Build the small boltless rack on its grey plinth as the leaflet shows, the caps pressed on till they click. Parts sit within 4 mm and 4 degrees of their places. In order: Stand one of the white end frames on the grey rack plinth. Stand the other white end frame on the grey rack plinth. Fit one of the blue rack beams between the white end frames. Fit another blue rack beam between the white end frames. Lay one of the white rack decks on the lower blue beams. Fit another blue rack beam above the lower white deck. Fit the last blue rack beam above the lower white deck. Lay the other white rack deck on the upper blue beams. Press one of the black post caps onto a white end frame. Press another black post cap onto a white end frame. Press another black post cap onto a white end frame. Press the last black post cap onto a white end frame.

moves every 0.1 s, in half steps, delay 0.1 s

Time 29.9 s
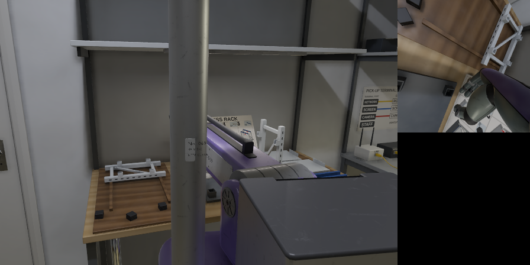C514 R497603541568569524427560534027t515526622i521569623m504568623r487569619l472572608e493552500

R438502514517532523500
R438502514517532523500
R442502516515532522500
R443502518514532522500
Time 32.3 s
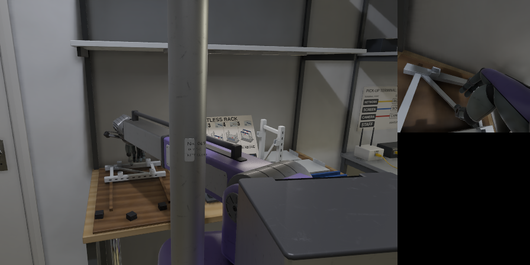C514 R428614564500600500521500598027t515526622i521569623m504568623r487569619l472572608e441562516

hold
R503496499
hold
hold
hold
R503496499
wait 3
R503512497
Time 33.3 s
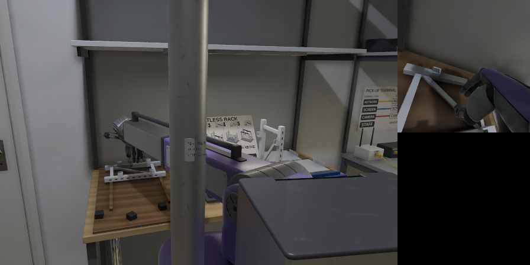C514 R428613564500600500521500598027t515526622i521569623m504568623r487569619l472572608e442562516

R506526496
R505534498
R503532497
R503528497
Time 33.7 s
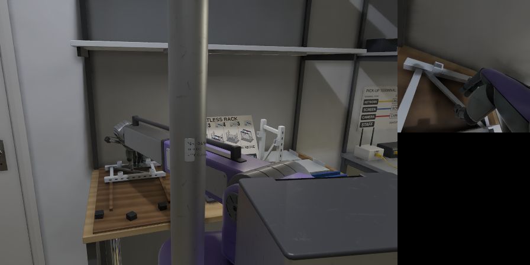C514 R429620564500600500521500598027t515526622i521569623m504568623r487569619l472572608e442568516

R503522497
R503512499
hold
hold
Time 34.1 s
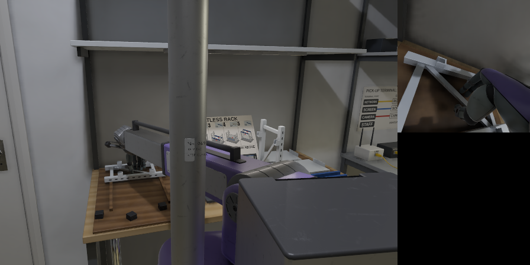C514 R429623564500600500521500598027t515526622i521569623m504568623r487569619l472572608e442571516

Rt500503500i500496500m500497500r500498500
Rt500505500i500494500m500496500r500496500l501499500
Ri500494499m500496500
Rt500504500i500494499m500496500r500496500
Rt500504500i500496499m500496500r500496500l500499500
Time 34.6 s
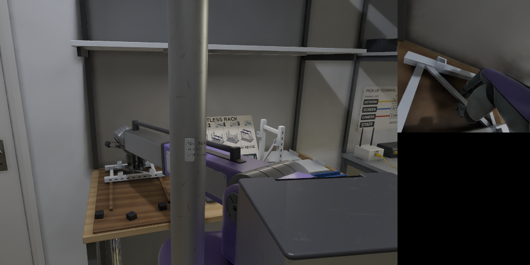C514 R429623564500600500521500598019t515530622i521564623m504565623r487566619l473571608e442571516

Rt500504500i500498500m500496500
Rt500504500m500496500r500496500l500505500
Rt500504500m500496500r500496500
Rt500504500i500498499m500496500
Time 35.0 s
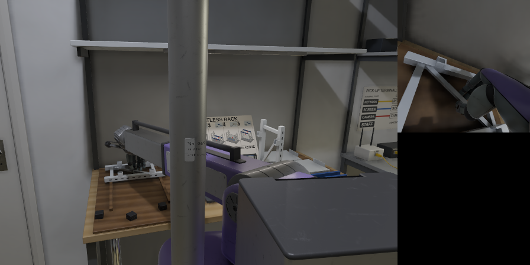C514 R429623564500600500521500598011t515535622i521561622m504560623r487562619l473571608e442571516

Rt500499500i500495499m500495500r500496500
Rt500503499i500498500m500499500r500495500
Rt501513495i500494499m500497498
Rt502522490i499491497m500496497l500499500
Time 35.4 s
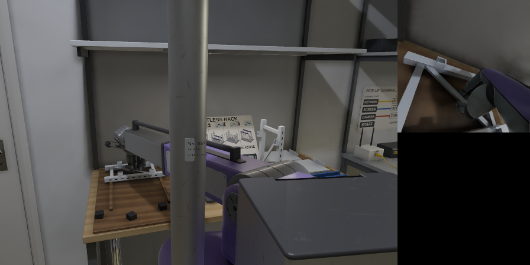C514 R429623564500600500521500598008t515535622i521559622m504557623r487557619l473575608e442571516

Rt503524489i499489497m501494497
Ri499488496m501493497r501497499l500499500
Rl500497500
Rr501496499
Rt502522490l500497500
R503488499l500497500
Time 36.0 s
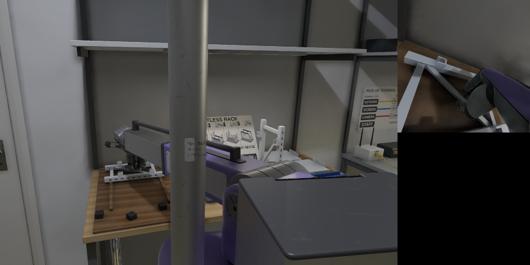C514 R429623564500600500521500598005t516538622i521559622m504557623r488555619l472571608e442571516

R503472499
R503450499
R501436496i500487496l500498500
R501432498
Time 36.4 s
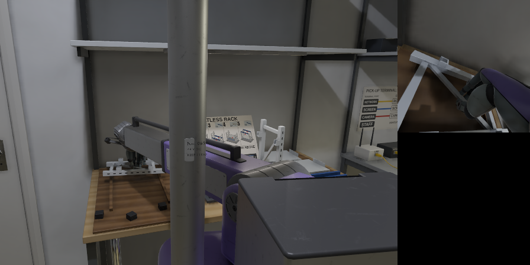C514 R429616564500600500521500598005t516538621i521560622m504557623r488554619l472569608e442564515

R501444498
R503462499t501521490i499486496r500497499l501498500
hold
R503492499
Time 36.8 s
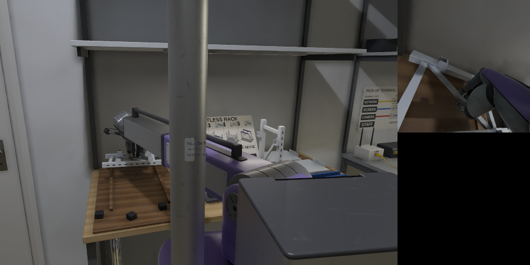C514 R429608564500600500521500598005t516538622i521560622m504557623r487554619l473567608e442558515

hold
hold
R510486478499500508500
R518478455497500516500
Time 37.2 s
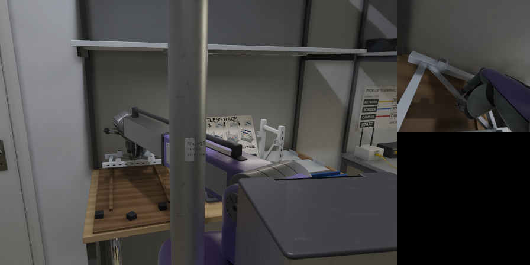C514 R429608563498600499521501598005t516538622i521559622m504557623r487554619l473566608e443557514

R529468434493500525500
R538464422491498531500
R546462418490498535500
R547462421489498537500
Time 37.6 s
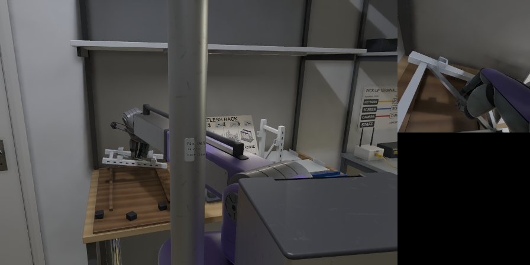C514 R435602548478597494519511598005t516538622i521559622m504557623r487554619l473566608e459552502

R552462429489500538500
R557464435489500538500t500521490r501497499
R561466441489498537500
R565468447489498537500
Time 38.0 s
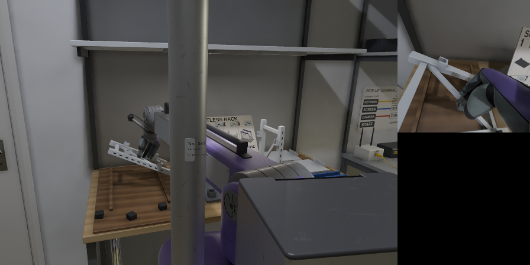C514 R445595534453587486514522596005t516538622i521559622m504557623r488554619l473566608e481548491

R569470454489498537500
R573472460489498537500
R576474465489498537500
R580474471489500537500
